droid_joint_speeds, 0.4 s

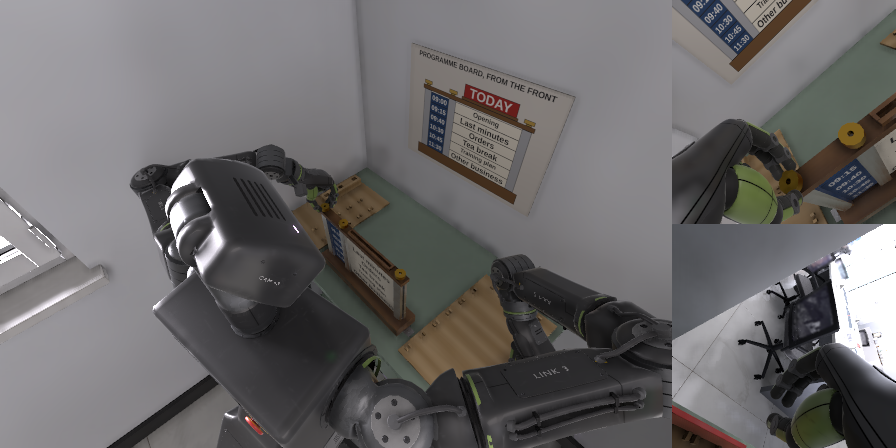R joints 102 45 -129 105 -82 104 -23, 333 -329 140, -38 5 -92, -32 -95 8, 13, tips 15 33 124, 24 61 125, 6 60 125, -10 40 66, -21 39 60. L joints 73 78 -69 130 68 -66 37, 414 263 249, 0 1 -100, -95 31 1, 18, tips 16 -31 124, 24 -65 125, 6 -64 125, -10 -40 60, -21 -40 54. Torso joints 428. Base. Camera -59 -276 939, 47 50 -73, 63 -77 -12

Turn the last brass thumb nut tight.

[0.00, 0.00, 0.00, 0.00, 0.00, 0.00, 0.00, 0.87, 0.000, 0.000, 0.000, 0.000, 0.000, 0.000, 0.000, 0.000, 0.000, 0.000, 0.000, 0.000, 0.000, 0.000, 0.000, -0.07, -0.09, 0.10, -0.62, 1.37, 0.06, -2.50, 0.96, 0.000, 0.000, 0.000, 0.000, 0.000, 0.000, 0.000, 0.000, 0.000, 0.000, -0.002, -0.003, -0.001, -0.004, -0.006, 0.000, 0.000, 0.000, 0.000]
